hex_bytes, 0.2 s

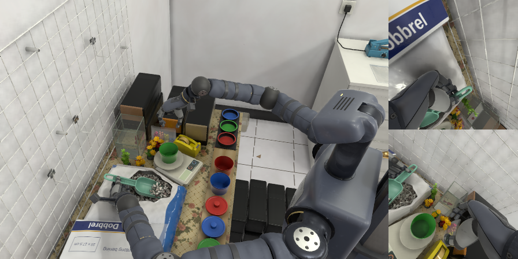R -74 856 973, -6 100 -1, -99 -5 15, 43, tips 15 18 124, 23 76 125, 6 76 125, -10 40 66, -22 39 60. L -263 945 744, -14 7 99, 38 -92 11, 0, tips 15 -38 124, 22 -52 125, 5 -51 126, -13 -50 122, -27 -50 109. Base. Camera 1044, 2 67 74, 100 -3 0

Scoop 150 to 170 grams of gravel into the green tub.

8008008008008008008B18008008008008008008008008008008008008008008008697AA79E8788896DFFFF800800800800800800800800800800800800800800800800800800
